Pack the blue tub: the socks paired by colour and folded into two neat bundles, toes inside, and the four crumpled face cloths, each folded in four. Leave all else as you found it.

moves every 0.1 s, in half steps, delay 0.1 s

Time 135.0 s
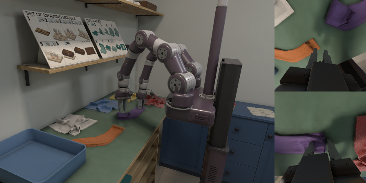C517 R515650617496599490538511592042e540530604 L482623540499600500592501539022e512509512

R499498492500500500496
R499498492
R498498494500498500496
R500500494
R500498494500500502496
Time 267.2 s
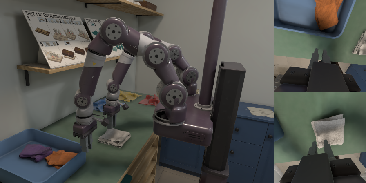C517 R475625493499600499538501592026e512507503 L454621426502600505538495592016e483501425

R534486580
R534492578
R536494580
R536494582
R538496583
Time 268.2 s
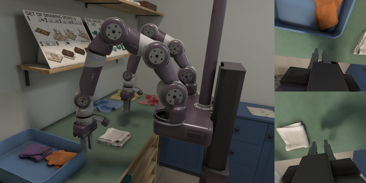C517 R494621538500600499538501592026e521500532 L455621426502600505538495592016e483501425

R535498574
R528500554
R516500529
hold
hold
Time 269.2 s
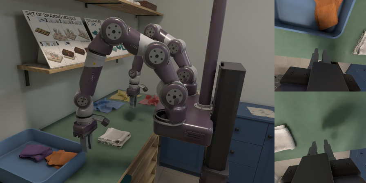C517 R501621552500600500538500592026e525500539 L455621427502600505538495592016e483501425

L518502553502500500533
L523504567504500500500
L525508570504500498500
L523510571
L521512571504500500500
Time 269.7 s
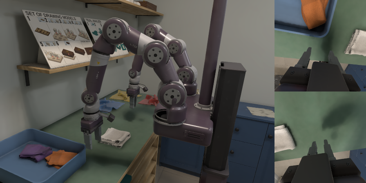C517 R501621552500600500538500592026e525500539 L460623443503600506538493592060e484501437

L523514571
L521516569504500498500
L521518567506500498500
L521520567506500498500
L519522567506500500500
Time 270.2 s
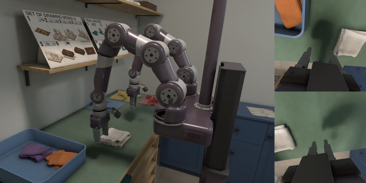C517 R501621552500600500538500592026e525500539 L465628462504599509538490592060e485506449

L517526565506500500500
L517532563508500497500
L517536565508500497500
L516536561506500498500
L512530549506500500500
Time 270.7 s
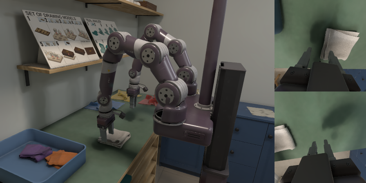C517 R501621552500600500538500592026e525500539 L470637480506599513537485592060e485515461

L508522533
L503510518
hold
L500498500502500500500
hold
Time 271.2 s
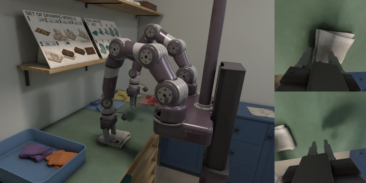C517 R501621552500600500538500592026e525500539 L471641486507599515537483591060e486519464

hold
hold
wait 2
L500500496
hold
hold
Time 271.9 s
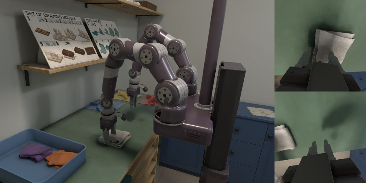C517 R501621552500600500538500592026e525500539 L471641486507598516537483591060e486519463

hold
L504504500
L504508502
L504514502
L504520502
L502522502
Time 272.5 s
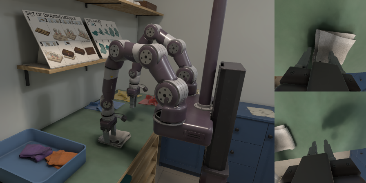C517 R501621552500600500538500592026e525500539 L471644487507599516537483591060e485522464

L502522500
L502518498
L500512500
L502506498
hold
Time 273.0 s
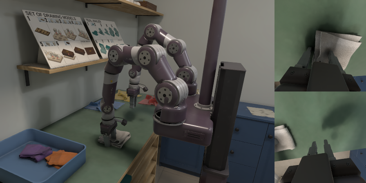C517 R501621552500600500538500592026e525500539 L471649487507598516537483591060e485526465

hold
L502502500500500500495
L502502502502500500500
L504502502502500500495
L504502502502500500500
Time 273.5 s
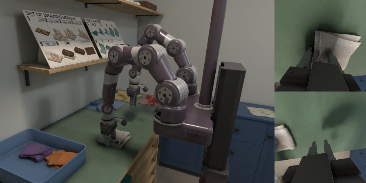C517 R501621552500600500538500592026e525500539 L471649488507598518537481591052e485526464

L502502502502500498495
L504500504502500498500
L504502502502500500495
L504502502502500500500
L502500502502498500495
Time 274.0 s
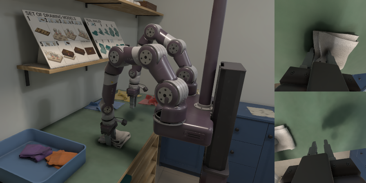C517 R501621552500600500538500592026e525500539 L472649489508598520537478590042e486527464

L504500502502500500500
L502502502502500500495
L504502502502500498500
L504502502502500498495
L502502504504500498500
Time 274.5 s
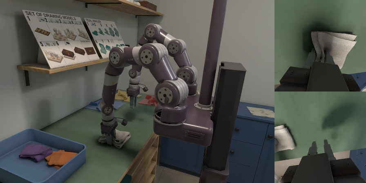C517 R501621552500600500538500592026e525500539 L472649490510597523537475590030e486527463

L502500502504500500495
L504502504
L504502504502500500495
L504502504502500498500
L504502502502500498495
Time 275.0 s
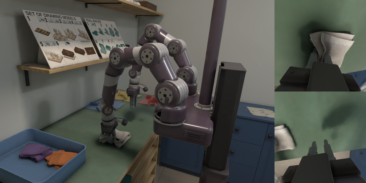C517 R501621552500600500538500592026e525500539 L473648491510596526537472589023e486528462

L504502502
L502502502502500500495
hold
hold
hold
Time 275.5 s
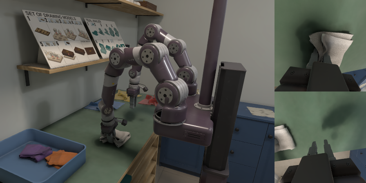C517 R501621552500600500538500592026e525500539 L473648491511596527537471588020e486528462

L504492502498500500492
L504482506
Re502500500 L505470508498500502500e503470510
L505458508498500502493
L507454510496500500500
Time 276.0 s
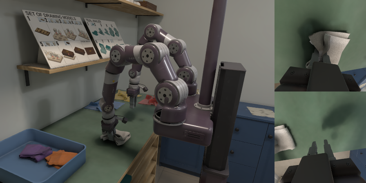C517 R501621552500600500538500592026e525500539 L473643493510596526537472589014e488522463

L507454510496498500500
L505452510496496502500
L505454510494492502494
L505454508492490503500
L503454510492490503500
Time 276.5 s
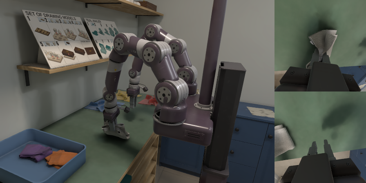C517 R501621552500600500538500592026e525500539 L475631496508597521533477592014e492510466

L501456510492490503500
L501458510492490501500
L503464508494490500500
L502474504496492502500
L500486502
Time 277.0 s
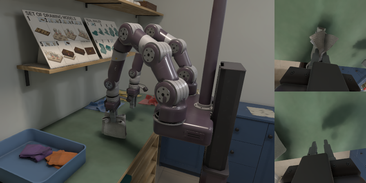C517 R501621552500600500538500592026e525500539 L475620499504599516525484595013e497501466

hold
hold
hold
hold
hold
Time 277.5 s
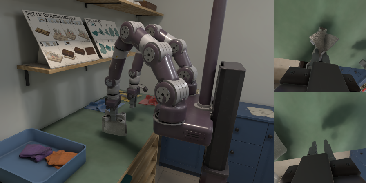C517 R501621552500600500538500592026e525500539 L475619499503599515524484596013e497501466

hold
hold
L502498498
hold
hold
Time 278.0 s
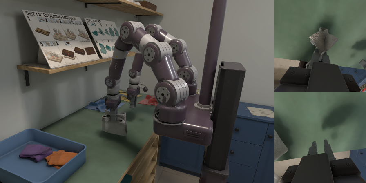C517 R501621552500600500538500592026e525500539 L475619499503599515524484596013e497501466

hold
hold
hold
hold
hold
